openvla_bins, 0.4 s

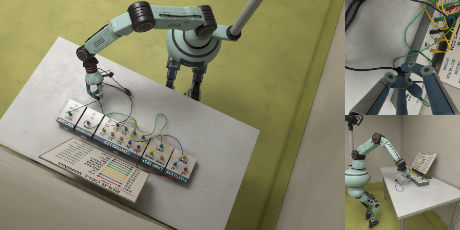R -389 -97 1523, 11 83 55, -39 55 -74, 18, tips 0 28 101, 8 1 142, -14 5 144. Base. Camera 1531, 11 -30 -95

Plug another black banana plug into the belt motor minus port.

130 126 122 122 177 160 5 128 128 128 128 128 128 128 128 128 128 128 128
